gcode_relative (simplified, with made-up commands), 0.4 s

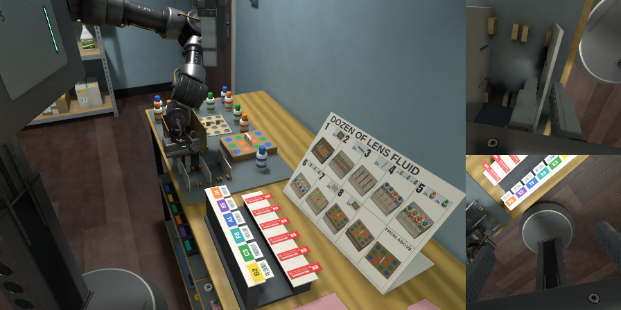R 521 -82 562, 0 0 -100, 0 -100 0, 110. L 363 218 61, 0 0 -100, -89 -45 0, 15. Base. Camera 599 -632 730, -7 81 -58, 100 9 1

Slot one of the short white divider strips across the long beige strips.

T2 G91 G1 X-0.1 Y0.2 Z-0.4 A0.0 B0.0 C0.0 S0.5
